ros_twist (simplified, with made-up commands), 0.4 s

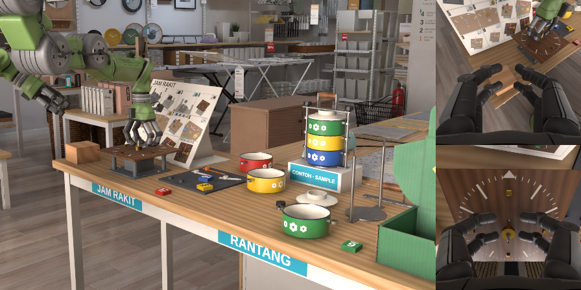R 632 -85 79, 0 0 -100, -14 -99 0, 34, tips 18 -25 131, 18 25 131, -18 25 131, -18 -25 130. L 559 205 197, 53 -59 -62, -74 -67 0, 21, tips 18 18 147, 18 -18 147, -18 -18 147, -18 18 147. Base. Camera -661 -1199 462, 82 52 -22, 54 -84 0

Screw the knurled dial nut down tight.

right_twist: {linear: {x: -0.012, y: 0.036, z: -0.001}, angular: {x: 0.00, y: 0.01, z: 2.09}}
right_gripper: {position: 0.033}
right_thumb: {thumb_x: 0.000, thumb_y: 0.000, thumb_z: 0.000}
right_index: {index_x: 0.000, index_y: 0.000, index_z: 0.000}
right_middle: {middle_x: 0.000, middle_y: 0.000, middle_z: 0.000}
right_ring: {ring_x: 0.000, ring_y: 0.000, ring_z: 0.000}
left_twist: {linear: {x: 0.000, y: 0.000, z: 0.000}, angular: {x: 0.00, y: 0.00, z: 0.00}}
left_gripper: {position: 0.021}
left_thumb: {thumb_x: 0.000, thumb_y: 0.000, thumb_z: 0.000}
left_index: {index_x: 0.000, index_y: 0.000, index_z: 0.000}
left_middle: {middle_x: 0.000, middle_y: 0.000, middle_z: 0.000}
left_ring: {ring_x: 0.000, ring_y: 0.000, ring_z: 0.000}
cmd_vel: {linear: {x: 0.000, y: 0.000}, angular: {z: 0.000}}
